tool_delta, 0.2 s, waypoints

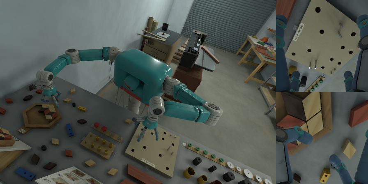R -471 803 682, -1 100 0, 69 1 72, 41, tips 0 -27 111, 96 0 109, 0 27 111, -97 0 108. L 177 656 419, 0 100 -1, -81 0 58, 126, tips 0 73 123, 73 0 123, 0 -73 123, -73 0 123. Base. Camera 893, 13 66 74, 98 -19 0

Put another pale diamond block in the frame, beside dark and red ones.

R502527491499500463501t500500500i501500499m500500500r501500501 L500500500 B500500500
